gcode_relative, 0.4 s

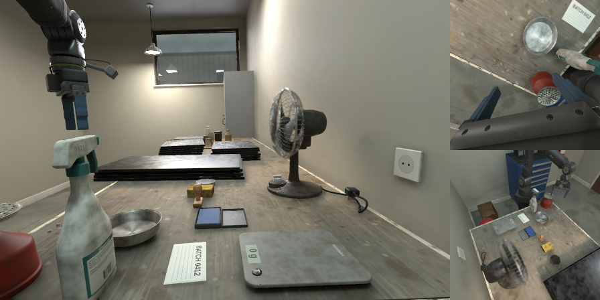R 273 365 288, 0 -1 -100, 0 -100 1, 110. Camera 144 -267 291, 71 69 -14, 70 -72 -3

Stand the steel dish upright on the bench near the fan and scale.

G91 G1 X37.8 Y6.8 Z-67.8 A-8.0 B-0.4 C0.1 S53.8
